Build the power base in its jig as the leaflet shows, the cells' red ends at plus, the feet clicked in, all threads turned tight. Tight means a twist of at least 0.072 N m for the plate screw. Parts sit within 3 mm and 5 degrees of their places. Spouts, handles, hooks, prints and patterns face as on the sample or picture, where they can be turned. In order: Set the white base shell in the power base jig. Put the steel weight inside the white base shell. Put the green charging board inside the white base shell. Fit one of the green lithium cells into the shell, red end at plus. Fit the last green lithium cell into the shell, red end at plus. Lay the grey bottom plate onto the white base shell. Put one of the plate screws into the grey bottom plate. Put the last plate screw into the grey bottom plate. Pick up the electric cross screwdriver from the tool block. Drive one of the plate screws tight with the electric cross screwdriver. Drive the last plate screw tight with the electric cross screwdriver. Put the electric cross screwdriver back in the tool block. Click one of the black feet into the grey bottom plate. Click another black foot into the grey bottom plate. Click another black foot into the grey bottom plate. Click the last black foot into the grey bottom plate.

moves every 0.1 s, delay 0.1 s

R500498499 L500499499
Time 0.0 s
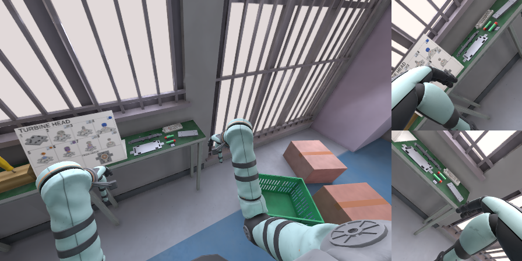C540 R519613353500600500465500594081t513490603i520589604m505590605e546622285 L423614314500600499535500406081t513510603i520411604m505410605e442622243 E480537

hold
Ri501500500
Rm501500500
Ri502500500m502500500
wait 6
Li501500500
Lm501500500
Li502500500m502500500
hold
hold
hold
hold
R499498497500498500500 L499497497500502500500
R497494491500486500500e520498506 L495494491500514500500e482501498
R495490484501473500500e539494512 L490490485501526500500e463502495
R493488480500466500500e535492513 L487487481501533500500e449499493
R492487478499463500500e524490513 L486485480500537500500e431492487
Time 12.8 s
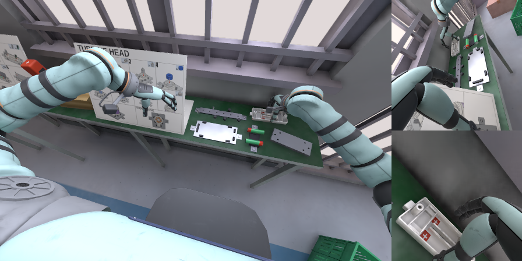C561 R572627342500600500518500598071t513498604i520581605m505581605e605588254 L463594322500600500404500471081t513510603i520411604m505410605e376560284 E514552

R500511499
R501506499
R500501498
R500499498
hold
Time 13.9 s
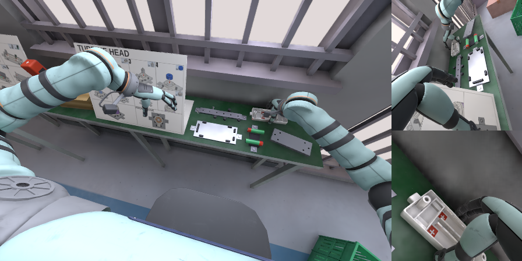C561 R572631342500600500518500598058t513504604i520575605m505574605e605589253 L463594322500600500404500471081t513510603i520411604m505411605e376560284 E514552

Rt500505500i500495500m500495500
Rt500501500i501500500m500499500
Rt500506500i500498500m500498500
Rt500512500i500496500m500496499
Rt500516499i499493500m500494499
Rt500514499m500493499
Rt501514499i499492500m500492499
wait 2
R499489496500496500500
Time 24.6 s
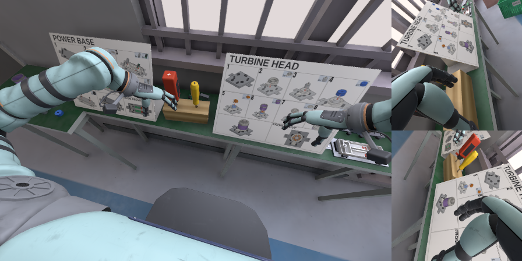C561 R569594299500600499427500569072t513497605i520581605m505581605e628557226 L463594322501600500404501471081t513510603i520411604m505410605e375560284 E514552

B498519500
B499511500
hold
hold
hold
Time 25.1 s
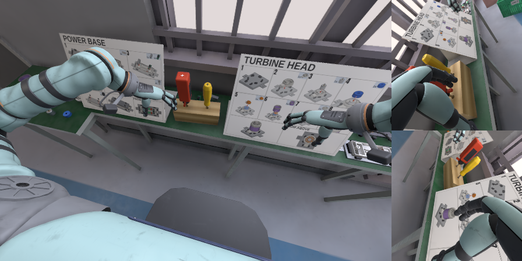C561 R569594299500600499427500569072t513497605i520581605m505581605e630557225 L463594322501600500404501471081t513510603i520411604m505411605e377560284 E514552

hold
hold
hold
hold
Rt500498500i499503500m500502500
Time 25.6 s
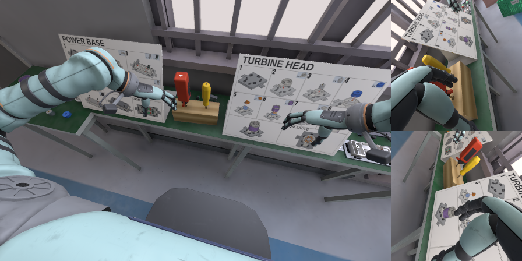C561 R569594299500600499427500569072t513497605i520581605m505581605e629557225 L463594322500600500404500471081t513510603i520411604m505411605e376560284 E514552

Rt500495499i498505499m499504500
Rt500494499i498506499m498507500
Rt500494499i499505499m498506500
hold
hold
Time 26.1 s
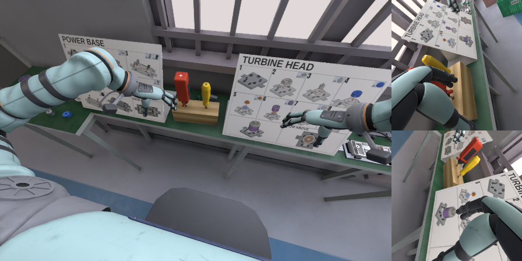C561 R568594299500600499427500569081t513490603i518589604m504588605e629557225 L463594322500600500404500471081t513510603i520411604m505411605e376560284 E514552

Rm500501500
Rt500501500m500499500
R493497502500498500500t500506501i499494501m500494500
R483496507500496500500t500509501i499489501m500490500
R470494515500493500500t500509501i500494501m500495500
R458492521501489500500i500495500m500495500
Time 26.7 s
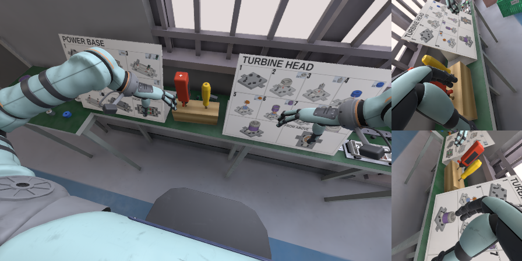C561 R561593302500600499423500564071t513497604i517580605m503581605e627561235 L463594322500600500404500471081t513510603i520411604m505411605e376560284 E514552

R449490524501487500500t500507501i500497500m500498500
R445489526501486501500t500516501i500489501m500494500
R444489526501486501500t500504500i500499500m500499500
R444488525501486501500t500496500i500502500e458505554
R446484526501486501500t500491499i500505499e454500550
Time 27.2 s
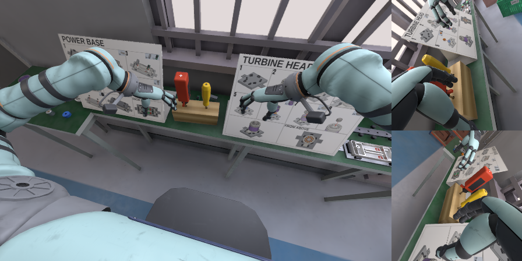C561 R532588317500600499409500541059t513506605i518576606m503578605e609565267 L463594322500600500404500471081t513510603i520411604m505411605e376560284 E514552

R449478527501486501500e453492546
R451473528501485501500
R454469528501485501500t500499500
R455472527502489501500
R454480526502495501500
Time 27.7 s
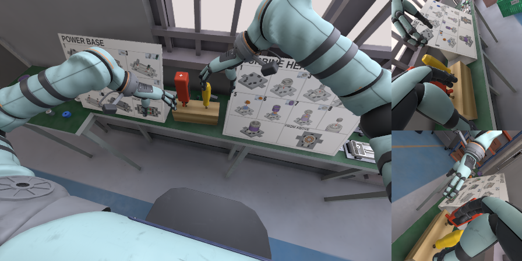C561 R504574332500600500401500516066t513500605i518579605m503579605e582555288 L463594322500600500404500471081t513510603i520411604m505411605e376560283 E514552

R454488525
R456495524
R464498519
R474498514
R486498508
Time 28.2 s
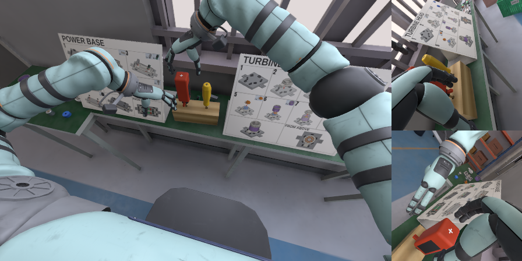C561 R483572343500600500401500515066t513500605i518579605m503579605e557548294 L463594322500600500404500471081t513510603i520411604m505411605e377560283 E514552

hold
hold
R502499499500500501500
hold
hold
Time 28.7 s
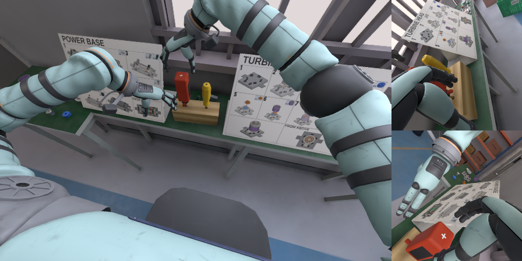C561 R481572344499600500401499515066t513500605i518579605m503579605e555548294 L463594322500600500404500471081t513510603i520411604m505410605e376560283 E514552

R501503499
R501511499
R502519498
R502523498
R501523498
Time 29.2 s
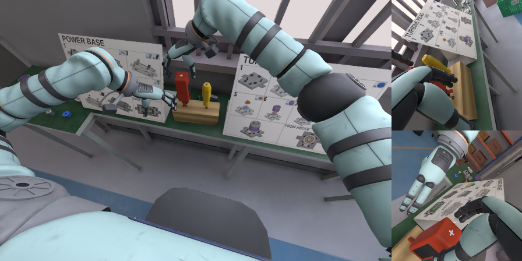C561 R482580345498600500401498515066t513500605i518579605m503579605e556553293 L463594322500600500404500471081t513510603i520411604m505411605e376560284 E514552

R500523498
R500522498
R501518498
R501511499
hold
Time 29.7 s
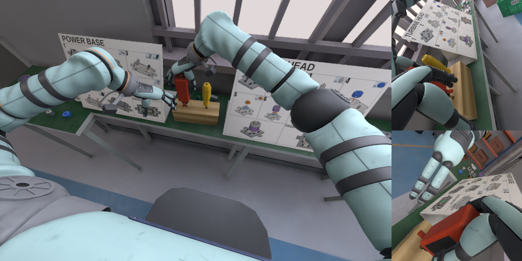C561 R481591344498600500401498515066t513500605i518579605m503579605e556560292 L463594322500600500404500471081t513510603i520411604m505411605e376560283 E514552

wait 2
Rt500499500i500499500m500499500
Ri500494500m500495500
hold
Ri500494500m500495500
Ri500494500m500495500
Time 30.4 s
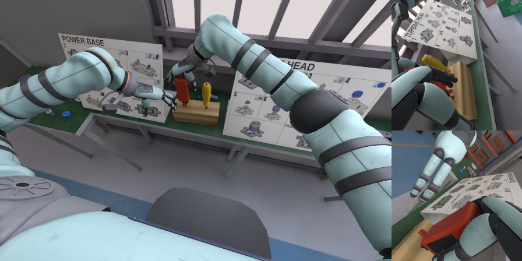C561 R481591345498600500401498515063t513499605i518573605m504575605e556560292 L463594322500600500404500471081t513510603i520411604m505410605e376560284 E514552

Ri500494500m500495500
Ri500495500m500495500
Ri500495500m500495500
Ri500495500m500495500
Ri500495500m500495500
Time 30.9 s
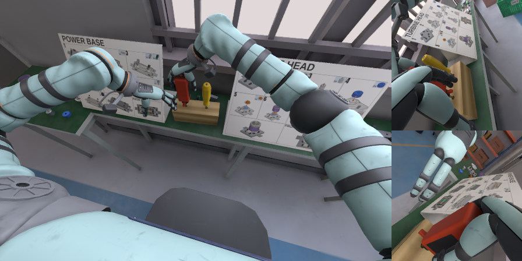C561 R481591345498600500401498515055t513499605i518566605m504567605e556560292 L463594322500600500404500471081t513510603i520411604m505411605e376560284 E514552

Ri500495500m500495500
Ri500501500m500495500
Rt500501500i500499500m500499500
Rt500513501i500492499m500497499
R501499498t501524500i500485497m500494498
Rt501528498i500482495m500491497
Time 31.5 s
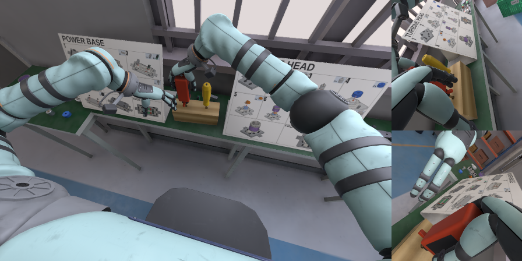C561 R481591345498600500401498515047t513504605i518562605m504563605e556560292 L463594322500600500404500471081t513510603i520411604m505410605e376560284 E514552

Rt501519498i499482495m500489497
Rt501520495i499474492m500481495
hold
hold
Rm501484495
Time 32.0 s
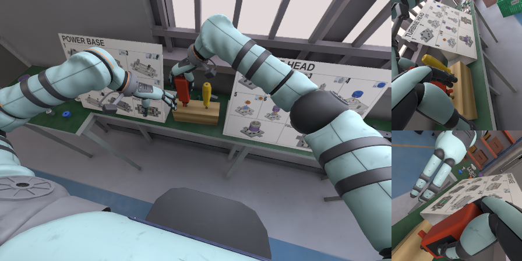C561 R481591344497600501401497515036t513511605i518560605m503560606e556560292 L463594322501600500404500471081t513510603i520411604m505411605e377560284 E514552

Li500501501
R502492498 Lt500494501i500509501m500506500
R502482498 Lt500489501i500514501m500512500
R502471498 Lt500488501m500512500
R502463498t500523496i499477493 Lt500493500i500499499m500502500
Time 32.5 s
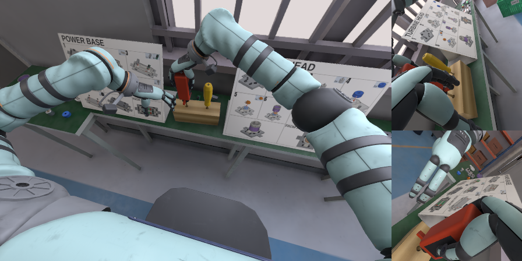C561 R481585344497600500401497515036t514510604i518559605m503559606e557557292 L463594322500600500404500471066t513501605i520424606m505420605e376560283 E514552

R501459497 Lt500487500i500504500m500505500
R502459496 Lt500498500i500503500m500503500
R509467488500502499500 Lt500498500m500505500
R517479474500504499500 Lt500493500i500504500m500504500
R524487463500504499500 Lt500501500i500501500m500502500
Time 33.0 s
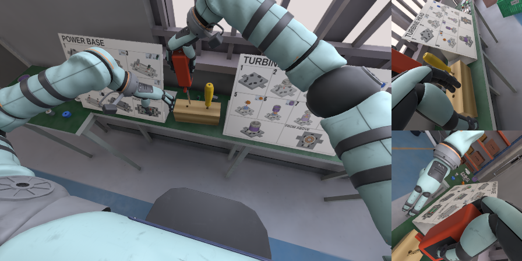C561 R485568339498600501402498518036t513509605i519557606m503558606e563548293 L463594322501600500404501471055t513493605i520427605m505425605e377560283 E514552

R527493457499505499500 Li500499500
R532497459499505500500
R538498465499505500500 Li500499500
R544498474498505499500 L503499505501502501500
R549498485498505499500 L508500514503504501500
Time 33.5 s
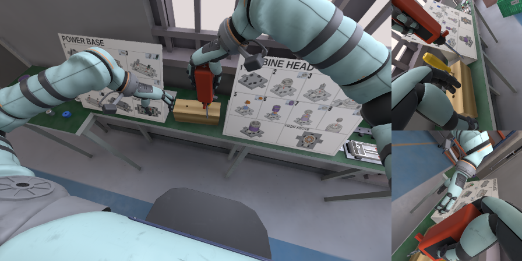C561 R504567321499600501404499528036t513509605i519557606m503558606e588550286 L464594323500600501404500472056t513495605i520426605m505426605e377560285 E514552

R552498493499505499500 L513500525505507501500
R552498496499505499500 L516501534507510502500
R550497497499505500500 L519502537508511502500
R548497497499505500500e528504474 L521504536509511501500
R539498497500504499500 L523507533508507502500
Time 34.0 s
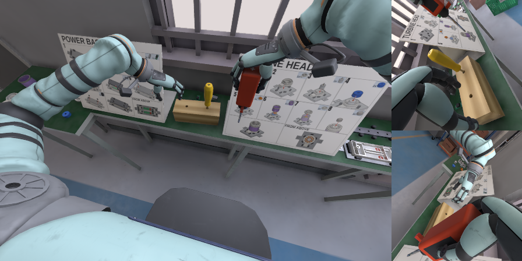C561 R531566319499600500407499537036t513509605i519557606m503558606e607551272 L472596342499599513401500490056t513495605i520426605m505426605e390568297 E514552

R527498497500503499500t501526495i498479492m501487494 L523509529506502505500
R516498498 L524511525504498506500
L525513523504497506500
L526514522504497506500
L526515520504497506500
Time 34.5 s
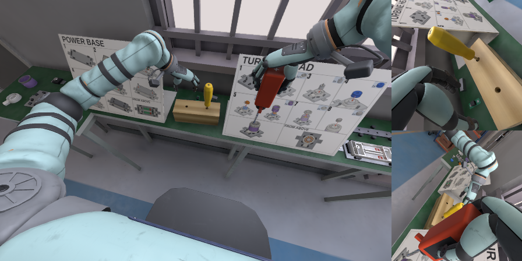C561 R539567319500600500408500540036t513509605i519557606m504558606e612551267 L485604357488597519401490489056t513495605i520426605m505426605e408572308 E514552

R500497499 L525516516504499506500
L524516512504502504500
L522515508505506501500
Rt502526495 L519514505506511498500
L517514503506514496500
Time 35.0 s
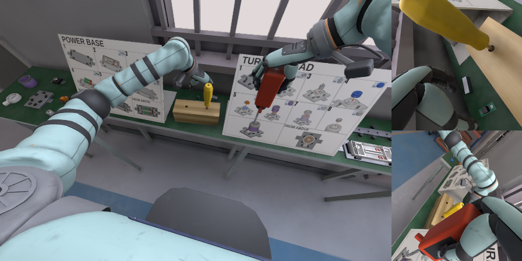C561 R539567319500600500408500540036t513509605i519557606m504558606e611551267 L498613364485595528401485497056t513495605i520426605m505426605e422576312 E514552

L517514502506515496500
L517515501506515496500
L517515500505515496500
L516514499504514496500
L514512499504512496500
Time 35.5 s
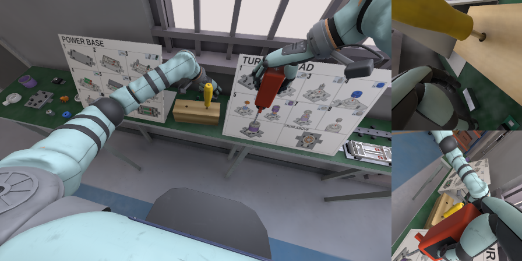C561 R539567319500600500408500540036t513509605i519557606m504558606e611551267 L508622365502592538403492524056t513495605i520426605m505426605e429582310 E514552

L509507499503508497500
L503502499
Rt503526496i497479492
hold
hold
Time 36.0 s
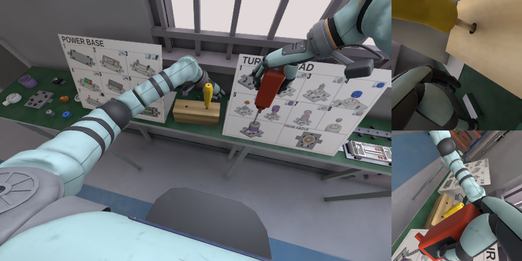C561 R539567319500600500408500540036t514509605i517558606m504558606e611551267 L511624365507591541405494530056t513495605i520426605m505426605e431584309 E514552

hold
hold
R499498498
Rt500526495i501479492
hold
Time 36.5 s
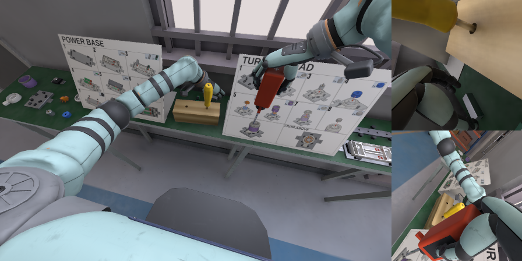C561 R539567318500600500408500540036t515509605i516558606m504558606e612551267 L511624365507591540405494530056t513495605i520426605m505426605e431584309 E514552

R499497499
hold
L499499499501501500500
L500502501502506499500
L500505503503509498500
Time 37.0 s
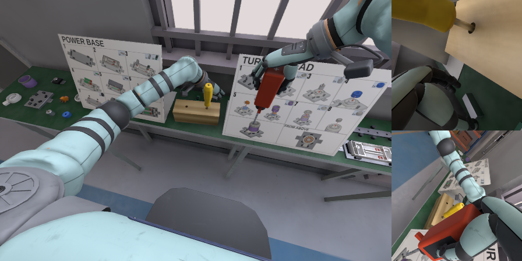C561 R539567319500600500408500540036t514509605i518558606m504558606e611551267 L511625366509591541406494534056t513495605i520426605m505426605e432584309 E514552

L500507503502507499500
L501508503501504500500
L501508503
Rt499526495 L500507503
hold
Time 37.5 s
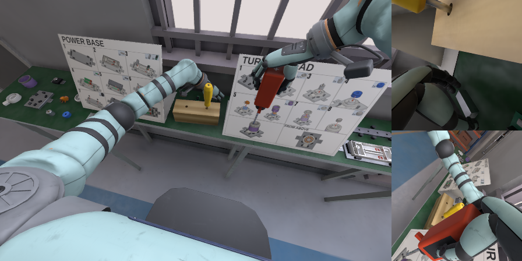C561 R539567319500600500408500540036t514509605i518558606m504558606e611551267 L512630368513590542409494540056t513495605i520426605m505426605e435585309 E514552

L500499499
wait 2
Lt500498500i500503500m500503500
Lt500496500i500505500m500505500
Lm500505500
Lt500496500i500505500m500505500
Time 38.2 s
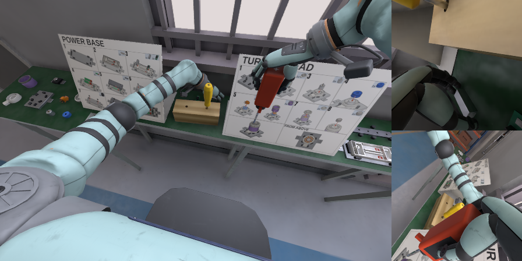C561 R539567319500600500408500540036t513509605i518557606m504558606e611551267 L512630368513590542409494540051t513493605i520428605m505430605e436585309 E514552

Lt500496500i500505500m500505500
Lt500496500m500505500
Lt500496500i501505500m500505500
Lt500501500i501505500m500499500
hold
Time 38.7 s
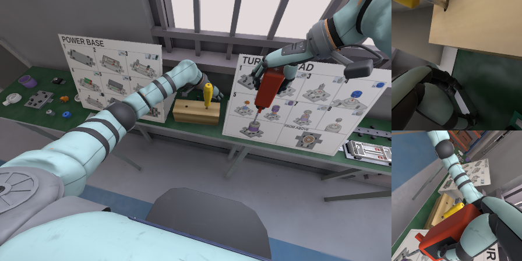C561 R539567319500600500408500540036t513509605i518557606m504558606e611551267 L512630368513590542409494540043t513489605i520432605m505435606e436585309 E514552

Li500505500
Rt502526495 Li500505500
Li500505500
Li500505500
Lt500495499i500502499m500503499
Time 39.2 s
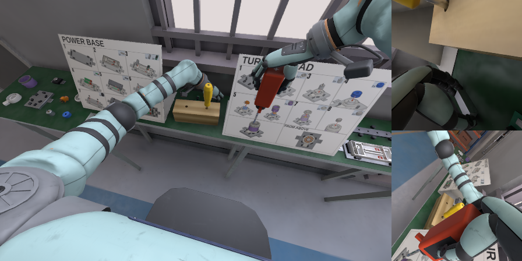C561 R539567319500600500408500540036t513509605i518557606m504558606e611551267 L512630368513590542409494540044t513491605i520435606m505433606e436585309 E514552

Lt500489499i500504499m500505499
Lt501485498i499507499m500507498
hold
Lt501487498i499509499m500507499
hold
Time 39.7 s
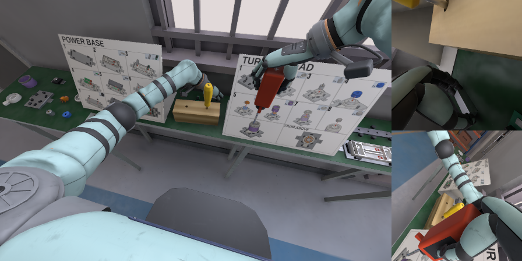C561 R539567319500600500408500540036t514509605i518557606m504558606e611551267 L512630368513590542409494540040t513488604i520435605m505435605e436585309 E514552

Lt500491499i500507499m500505499
hold
L499497499t500488499i500508499m500505499
L498490496t500487499m500506499
L497483493t500488499m500505499
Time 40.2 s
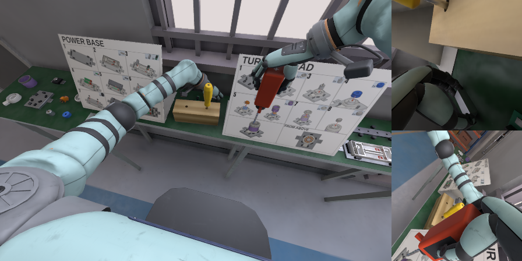C561 R539567319500600500408500540036t514509605i518557606m504558606e611551267 L512629368513590542409494540040t513488605i520436605m506436605e435585309 E514552

L494479492500496501500t500490499i499506499m500504499
L489476493499491503500t501489499
L481474495497484505500t501488498i499507499m499505499
L476473498494479506500t501486498m499506499e483487505
L474473498493476506500i499508499
